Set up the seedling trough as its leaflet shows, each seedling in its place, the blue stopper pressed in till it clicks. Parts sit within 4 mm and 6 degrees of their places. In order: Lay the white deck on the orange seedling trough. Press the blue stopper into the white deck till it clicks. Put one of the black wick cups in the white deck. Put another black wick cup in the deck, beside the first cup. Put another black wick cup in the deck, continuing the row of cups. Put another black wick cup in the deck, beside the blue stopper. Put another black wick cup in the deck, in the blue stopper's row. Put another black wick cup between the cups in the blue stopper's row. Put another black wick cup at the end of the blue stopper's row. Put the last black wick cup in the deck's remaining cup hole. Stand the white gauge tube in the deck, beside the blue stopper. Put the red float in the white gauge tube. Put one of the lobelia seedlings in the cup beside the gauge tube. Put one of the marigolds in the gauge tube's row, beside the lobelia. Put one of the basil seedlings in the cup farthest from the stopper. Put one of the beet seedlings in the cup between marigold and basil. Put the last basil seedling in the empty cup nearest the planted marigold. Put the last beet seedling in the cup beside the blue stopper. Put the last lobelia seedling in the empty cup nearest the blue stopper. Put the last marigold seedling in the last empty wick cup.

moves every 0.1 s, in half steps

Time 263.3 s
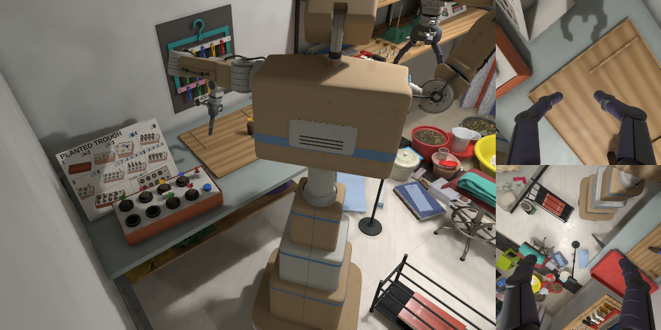C542 R636647538500600500405500531126t500426646i500574647e665580491 L446739592475597501503500600049t500533646i500467647e432643560

L585508561502538502500
L593508556502538504500e576508568
L598506549502540504500e580504563
L599504543502538502500e581500555
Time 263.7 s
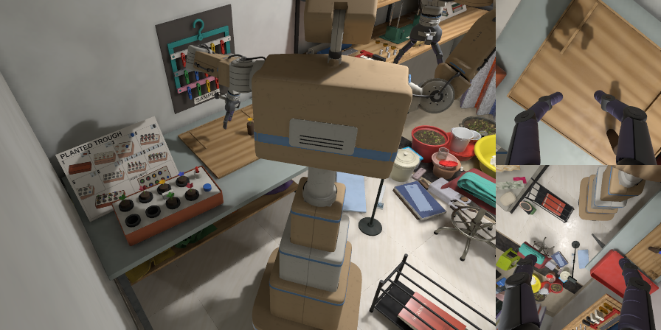C542 R636647538500600500405500531126t500426646i500574647e665579491 L465742605475596508532500595049t500533646i500467647e447646574

L601506535502538502500e584502549
L604506530502540502500e585502543
L605508524502538502500
L605508522502538502500
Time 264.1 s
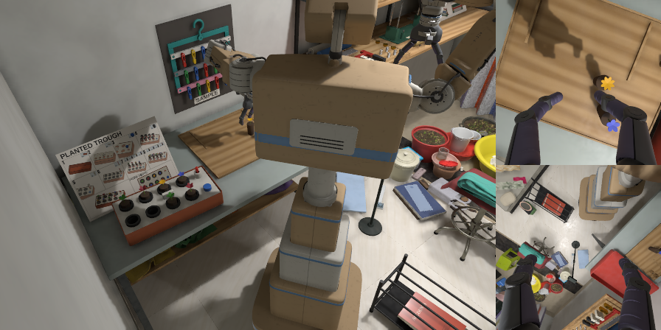C542 R637647538500600500405500531126t500426646i500574647e665579491 L487744613476596516557500582049t500533646i500467647e464646583

L599508517502536502500
L588508510502532502500
L567508506502524500500
L545508503502516500500
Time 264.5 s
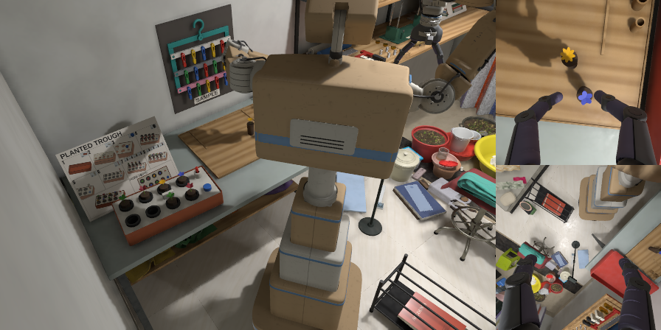C542 R637647538500600500405500531126t500426646i500574647e665579491 L505746616479595521573501568049t500533646i500467647e479649586

L522508500502508500500
L506508499
L500504498
hold
